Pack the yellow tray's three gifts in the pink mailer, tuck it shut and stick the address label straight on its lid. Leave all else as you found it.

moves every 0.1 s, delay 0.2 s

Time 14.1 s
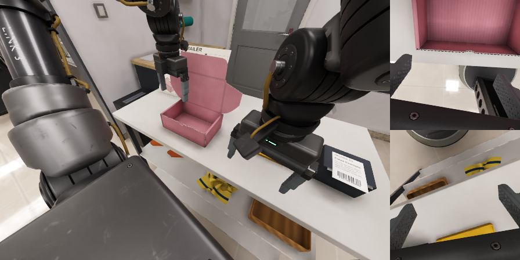C544 R533569287500600500427500568110e579483244 L480561360500600500573500432110e423485333 E543544

hold
R500498500 L500498500
R500494500e500494500 L500494500e500494500
R500488500e500488500 L500488500e500488500
R500482499e500481500 L500481499e500481500
R500477499e500478499 L500476499e500478499
R500471500e499474497 L500471499e501474497
R500472500e499475498 L500473500e501475498
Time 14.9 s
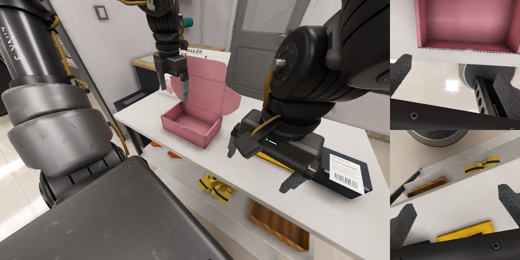C544 R533568287500600500427500568110e579482244 L480561360500600500573500432110e423483332 E543544

R500476500e500477500 L500476500e501476500
R500479500e501478501 L500478500e500478501
R500478500e500477500 L501478500e500477501
R500477500e500477500 L500477500e500477500
R500476499e500477499 L500476500e500477500
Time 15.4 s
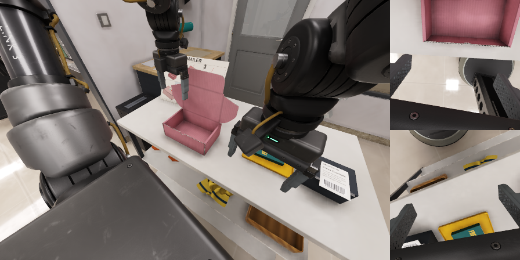C544 R533567287500600500427500568110e579481243 L480559360500600500573500432110e423483332 E543544

R500478499e501478500 L500477500e500478500
R501478500e500478500 L500478500e500477500
R501478500e500478500 L500478500e500477500
R500477500e500477500 L500478500e500477500
R500477500e500478500 L500478499e500478501
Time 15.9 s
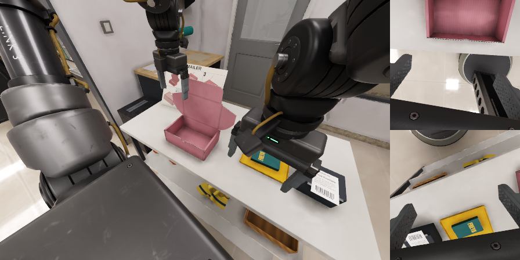C544 R533567287500600500427500568110e579481243 L480559360500600500573500432110e423483332 E543544

R500478500e500478501 L500478499e500478501
R500477500e500477500 L500476500e500477500
R500478500e500477500 L500477500e500477500
R500480500e501478501 L500480500e500478501
R500485499e502482504 L500485499e499482504
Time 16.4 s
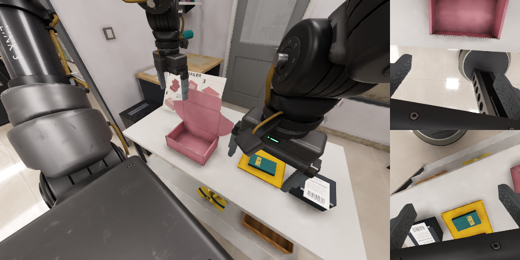C544 R533567287500600500427500568110e579481243 L480559360500600500573500432110e423483332 E543544

R500492499e501489503 L500492500e499489503
hold
hold
hold
hold
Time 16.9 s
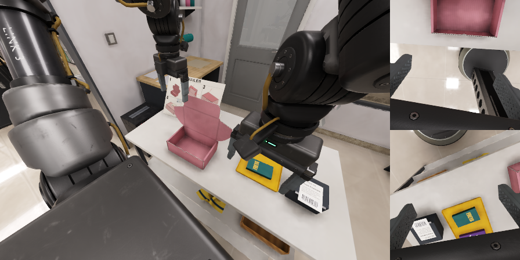C544 R533569287500600500427500568110e579484244 L480562360500600500573500432110e423485333 E543544

hold
B500500499
B500500491
B500500477
L502499499 B500500462
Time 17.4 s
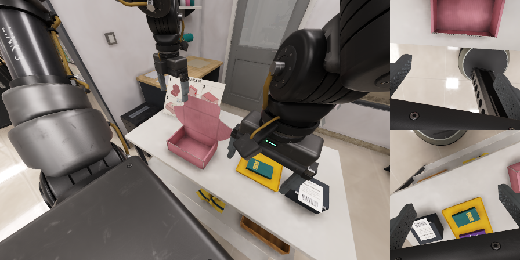C544 R533569287500600500427500568110e580483244 L480561360500600500573500432110e423485333 E543544

L504499499 B500500448
R503500499 B500500438
B500500431
B500500427
R500499499 B500500428
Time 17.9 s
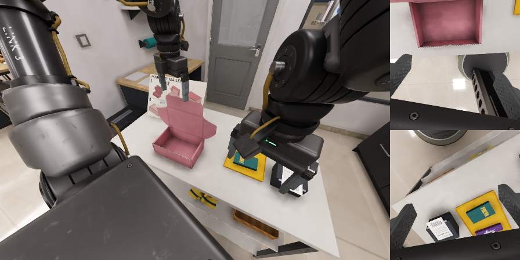C544 R533569287500600500427500568110e580483241 L481561360500600500573500432110e426485335 E543544

L500499499 B500500431
B500500438
B500500448
R499500500 L499500500 B500500461
L498500500 B500500476
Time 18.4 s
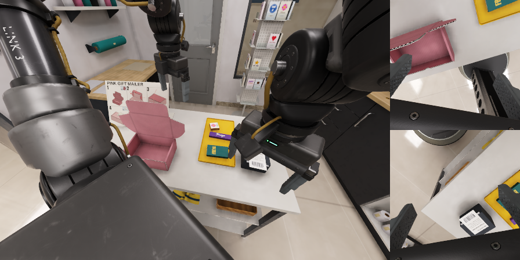C544 R533569287500600500427500568110e580483242 L481561360500600500573500432110e425485334 E543544

L497500500 B499500490
L497500500 B492500499
R498500500 B480500502
B467500501
B456500500
